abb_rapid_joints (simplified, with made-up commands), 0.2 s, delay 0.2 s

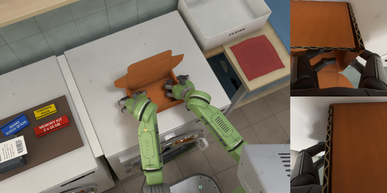R joints -16 -29 58 72 6 -68 -53, 583 -103 19, 70 1 -71, -1 100 1, 7, tips 19 -13 128, 18 10 126, -18 8 130, -18 -13 130. L joints -15 -4 25 94 22 -99 -45, 580 98 26, 55 0 -83, 0 100 0, 23, tips 18 18 129, 18 -21 128, -18 -14 130, -18 18 129. Torso joints 715. Base. Camera 117 247 1274, 34 -15 -93, -40 -91 0
T_ROB_R: MoveAbsJ [-15.9,-29.0,58.0,72.2,6.3,-68.4,-53.2], v10, fine, tool0;
T_ROB_R: g_MoveTo 6.9;
T_ROB_R: Set_thumb [18.7,-13.2,127.8];
T_ROB_R: Set_index [18.4,9.7,125.6];
T_ROB_R: Set_middle [-18.4,8.1,130.0];
T_ROB_R: Set_ring [-18.4,-12.6,130.0];
T_ROB_L: MoveAbsJ [-15.4,-4.2,25.2,94.0,21.9,-99.3,-45.4], v10, fine, tool0;
T_ROB_L: g_MoveTo 23.2;
T_ROB_L: Set_thumb [18.4,18.3,129.1];
T_ROB_L: Set_index [18.4,-20.9,127.6];
T_ROB_L: Set_middle [-18.4,-13.7,129.5];
T_ROB_L: Set_ring [-18.4,17.9,128.8];
Set_torso [715.3];
Set_base [0.0,0.0,0.0];

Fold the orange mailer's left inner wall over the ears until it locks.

T_ROB_R: MoveAbsJ [-17.0,-29.8,52.7,72.4,-3.1,-55.8,-51.6], v150, fine, tool0;
T_ROB_R: g_MoveTo 7.7;
T_ROB_R: Set_thumb [18.7,-11.7,126.8];
T_ROB_R: Set_index [18.4,11.3,126.1];
T_ROB_R: Set_middle [-18.4,-1.4,124.0];
T_ROB_R: Set_ring [-18.4,-3.6,124.5];
T_ROB_L: MoveAbsJ [-15.6,-6.1,24.3,94.0,17.7,-91.9,-47.9], v40, fine, tool0;
T_ROB_L: g_MoveTo 22.0;
T_ROB_L: Set_thumb [18.4,17.8,128.3];
T_ROB_L: Set_index [18.4,-21.2,127.4];
T_ROB_L: Set_middle [-18.4,-8.4,127.0];
T_ROB_L: Set_ring [-18.4,12.5,126.7];
Set_torso [722.2];
Set_base [-0.1,0.0,0.0];
